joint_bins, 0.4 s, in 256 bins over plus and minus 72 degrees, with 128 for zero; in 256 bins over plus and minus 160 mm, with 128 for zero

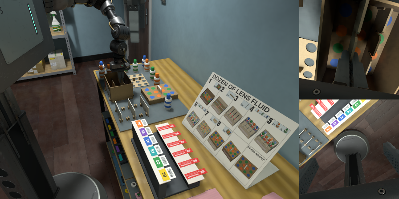R joints 151 -3 -146 91 -28 59 -173, 521 -82 562, 0 0 -100, 0 -100 0, 110. L joints 76 69 -120 114 -52 -20 -114, 333 455 93, 0 0 -100, -89 -45 0, 2. Torso joints 888. Base. Camera 599 -632 730, -7 81 -58, 100 9 1

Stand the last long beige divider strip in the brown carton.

128 128 128 128 128 128 128 255 124 126 128 125 132 128 126 1 128 128 128 128
